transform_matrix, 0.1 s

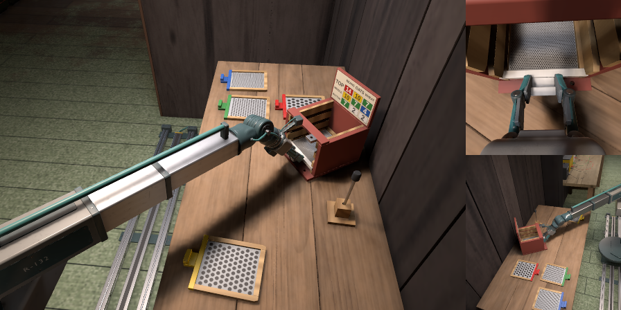R 736 677 48, 57 36 -74, 53 -85 0, 39. Base. Camera 618 -175 868, -8 71 -70, 99 10 -1
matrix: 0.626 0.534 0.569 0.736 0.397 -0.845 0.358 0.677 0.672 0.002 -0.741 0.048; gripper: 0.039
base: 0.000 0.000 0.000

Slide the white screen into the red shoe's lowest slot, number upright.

matrix: 0.629 0.534 0.565 0.736 0.397 -0.845 0.358 0.677 0.668 -0.001 -0.744 0.048; gripper: 0.052
